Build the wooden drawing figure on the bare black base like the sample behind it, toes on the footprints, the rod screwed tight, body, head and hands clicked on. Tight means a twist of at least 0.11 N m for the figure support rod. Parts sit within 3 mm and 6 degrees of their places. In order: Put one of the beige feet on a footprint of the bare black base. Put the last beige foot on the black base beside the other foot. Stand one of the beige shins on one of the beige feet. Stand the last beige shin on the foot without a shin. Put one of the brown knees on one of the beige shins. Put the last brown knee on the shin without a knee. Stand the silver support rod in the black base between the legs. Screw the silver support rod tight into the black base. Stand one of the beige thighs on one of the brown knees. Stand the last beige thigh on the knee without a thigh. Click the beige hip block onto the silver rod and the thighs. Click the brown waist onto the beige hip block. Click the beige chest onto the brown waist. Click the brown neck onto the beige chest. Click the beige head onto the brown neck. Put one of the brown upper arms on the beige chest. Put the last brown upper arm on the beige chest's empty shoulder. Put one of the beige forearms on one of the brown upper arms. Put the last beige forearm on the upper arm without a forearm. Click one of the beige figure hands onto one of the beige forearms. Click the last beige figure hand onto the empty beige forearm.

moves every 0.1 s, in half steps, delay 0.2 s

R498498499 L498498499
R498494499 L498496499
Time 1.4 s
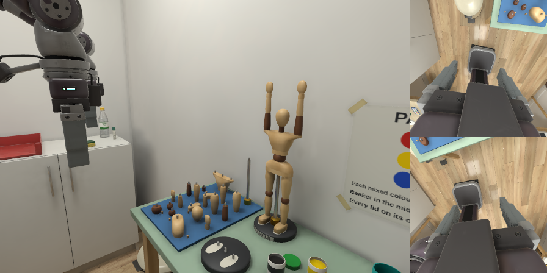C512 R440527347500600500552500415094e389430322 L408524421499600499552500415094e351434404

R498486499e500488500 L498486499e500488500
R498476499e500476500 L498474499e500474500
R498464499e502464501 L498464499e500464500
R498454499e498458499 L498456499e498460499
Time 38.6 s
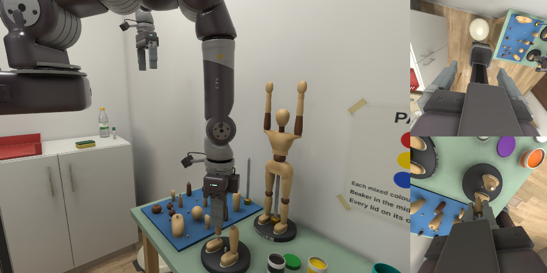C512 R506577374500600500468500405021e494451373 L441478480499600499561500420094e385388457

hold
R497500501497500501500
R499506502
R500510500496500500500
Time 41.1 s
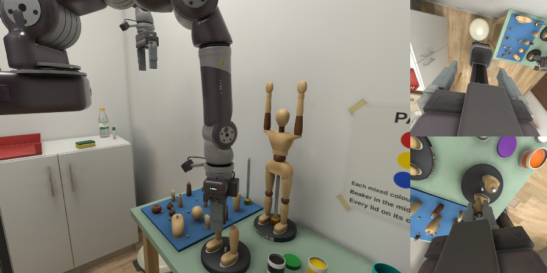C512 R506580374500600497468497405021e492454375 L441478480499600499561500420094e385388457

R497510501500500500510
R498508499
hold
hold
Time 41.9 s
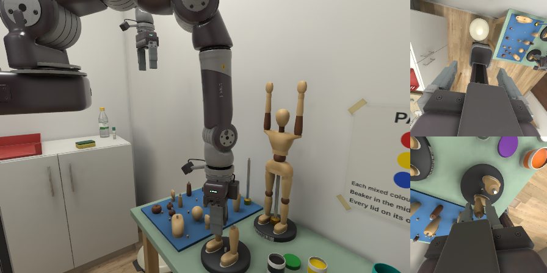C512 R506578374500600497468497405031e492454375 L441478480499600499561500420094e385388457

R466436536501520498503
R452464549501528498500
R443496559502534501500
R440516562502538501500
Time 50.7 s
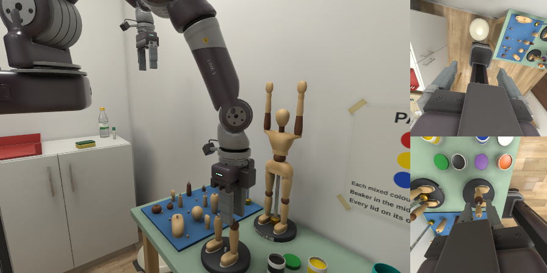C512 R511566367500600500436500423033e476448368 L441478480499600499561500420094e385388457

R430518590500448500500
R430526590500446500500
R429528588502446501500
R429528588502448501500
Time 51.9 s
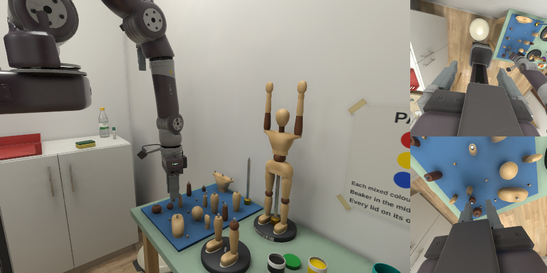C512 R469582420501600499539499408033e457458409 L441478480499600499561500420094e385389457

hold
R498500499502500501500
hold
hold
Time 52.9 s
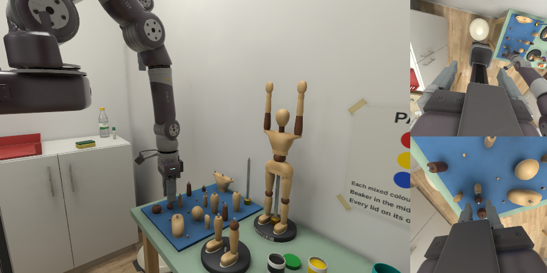C512 R468586422500600500542500409033e457461410 L441478480499600499561500420094e385389457

R499498497
hold
R498502499
R498520499
R498536499
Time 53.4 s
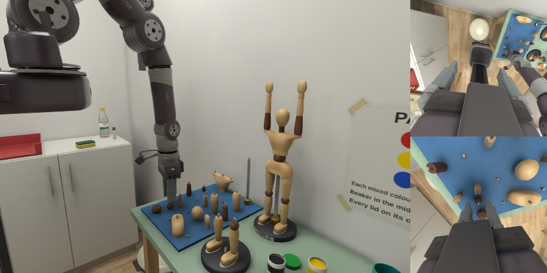C512 R468586421500600500542500409033e457461410 L441478480499600499561500420094e385389457

R498540499
R498532499
R498518499
hold
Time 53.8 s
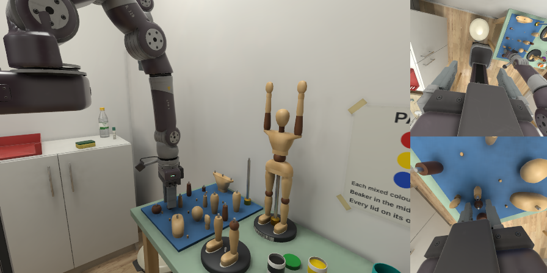C512 R468593422500600500542500409033e458469411 L441478480499600499561500420094e385389457

hold
R498498499501500498467
hold
hold
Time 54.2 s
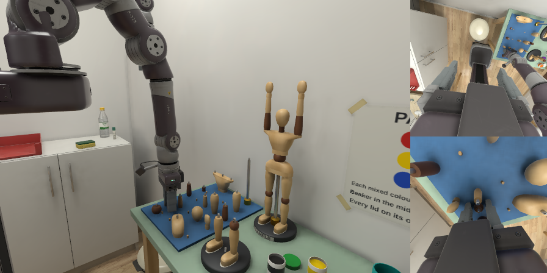C512 R468595422500600500542500409032e458470411 L441478480499600499561500420094e385389457

hold
R498494499
R498474499
R502450494
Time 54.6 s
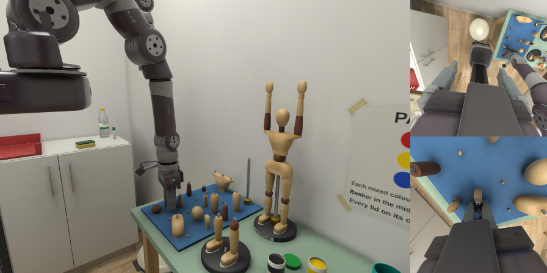C512 R468594422501600500542500409019e457469411 L441478480499600499561500420094e385389457

R520436473500502500500
R536432450499506502500
R551442434499510502500
R557454424499512502500e527464433
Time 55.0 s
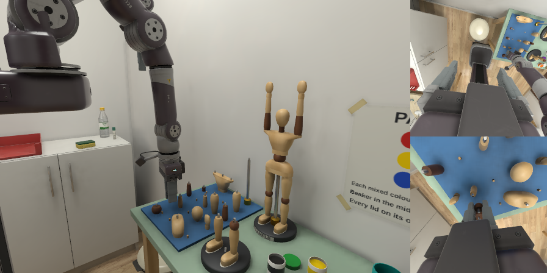C512 R472582417501600501541500409019e460457406 L441478480499600499561500420094e385389457

R559464418498512499500e528472432 Le502502501
R559468418498512499500e528478436
R561470419498510499500
R561470419498510499500
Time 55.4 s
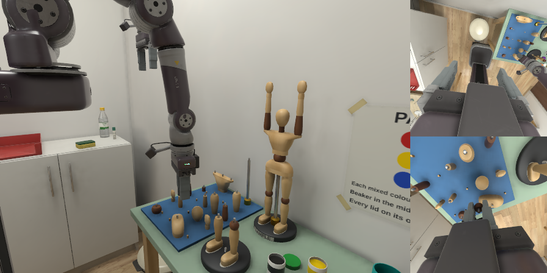C512 R486574399500600501532501405019e467450392 L441478480499600499561500420094e385389457

R562470417498512499500
R561470419497512501500
R556472421497510501500
R550478430498510499500
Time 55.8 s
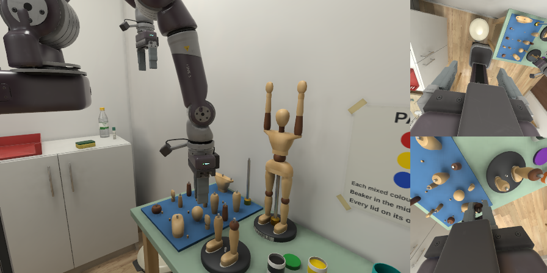C512 R500568382499600501524501403019e472447379 L441478480499600499561500420094e385388457

R532498455
R512518481
R502516496
R498506499
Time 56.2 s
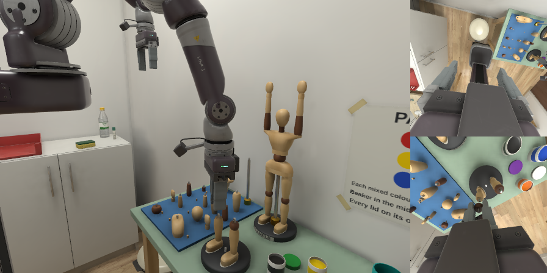C512 R506568374500600500521501402019e475448373 L441478480499600499561500420094e385388457

R498500499
hold
hold
hold
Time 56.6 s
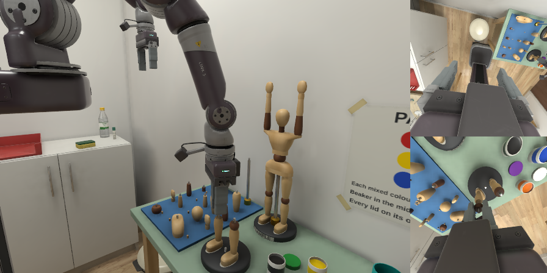C512 R506569374500600500521500402019e476449373 L441478480499600499561500420094e385388457

hold
R497498501
hold
R497498503
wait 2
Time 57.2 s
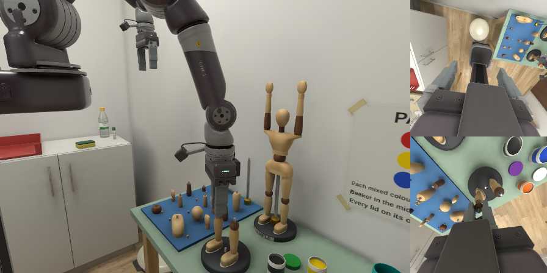C512 R506569374500600500521500402019e476449373 L441478480499600499561500420094e385388457

hold
R496502498
R496506498
R496510498
R497512501
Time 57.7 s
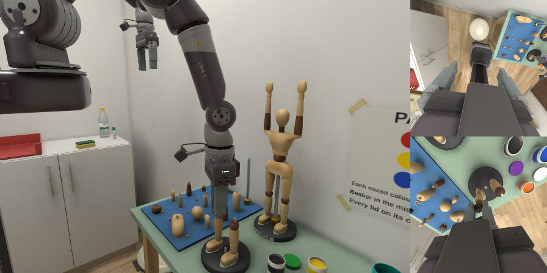C512 R506570374500600500521500402019e476450373 L441478480499600499561500420094e385388457

R497508501
hold
hold
R496504498
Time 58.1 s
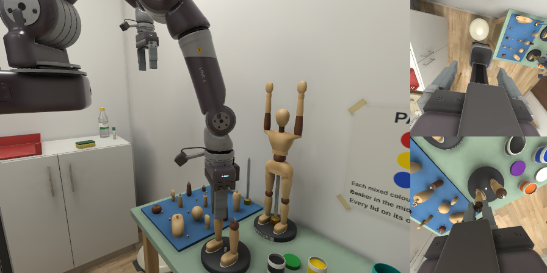C512 R506572374500600500521500402019e476452373 L441478480499600499561500420094e385388457

R498512499500500500510
hold
hold
R497498501
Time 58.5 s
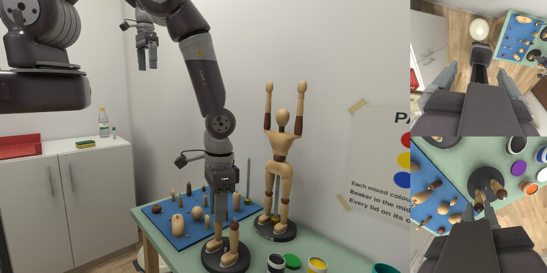C512 R506574374500600500521500402029e477453373 L441478480499600499561500420094e385388457

R496494500
R497474503
R501450509
R506438533500494500500
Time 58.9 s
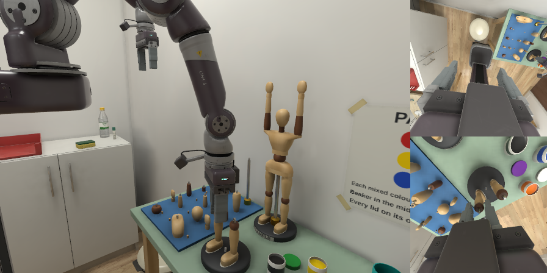C512 R506572374500600500521500402029e476451373 L441478480499600499561500420094e385388457

R512438559500488500492
R521448580500484500500
R528460589500482500500
R533466594500480500500
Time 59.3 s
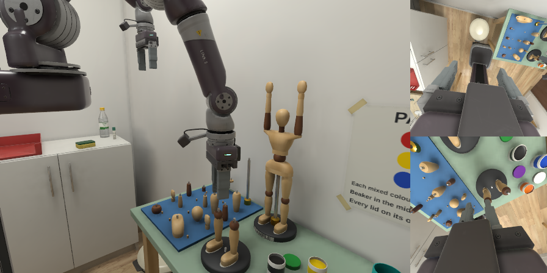C512 R508560385500600500528500404021e474442380 L441478480499600499561500420094e385389457

R538468591502480501500
R541468590502478501500
R546468588502478501500
R552470584503480499500
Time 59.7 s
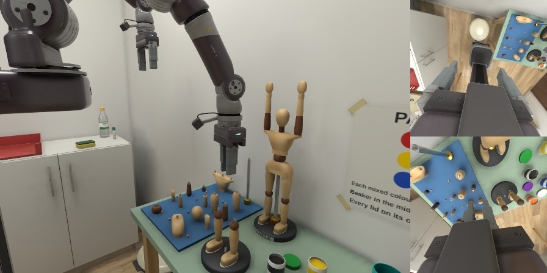C512 R516553405500600500542500409021e475442391 L441478480499600499561500420094e385388457

R556470579503480499500
R559472576501480498500
R556478568500482500500
R536502545e524534525 Le502502501
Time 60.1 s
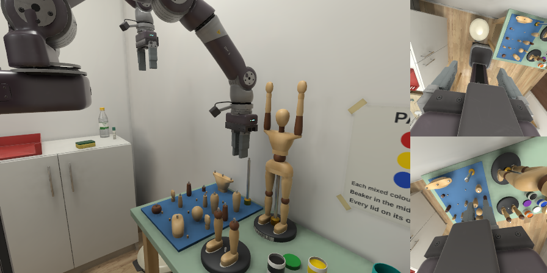C512 R528547422500600500555500416021e479446399 L441478480499600499561500420094e385388457

R515524517503496499500e518526514
R501524503e509516504
R498510499501500498500e502508501
Re500504500
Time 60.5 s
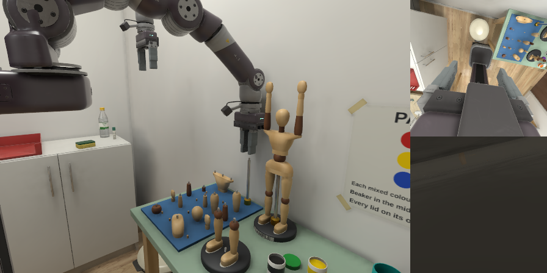C512 R533550428499600500559501419021e483452403 L441478480499600499561500420094e385388457

hold
hold
R500518500
R502540501
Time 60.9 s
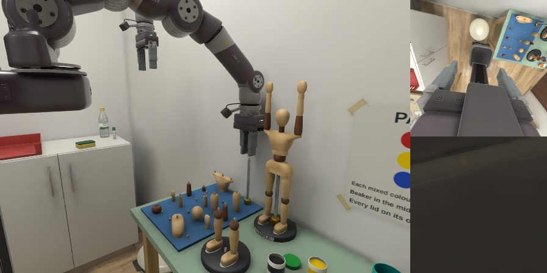C512 R533550429500600500559500419021e483452403 L441478480499600499561500420094e385389457

R502558501
R500562500
R498554499
R498536499501500498479
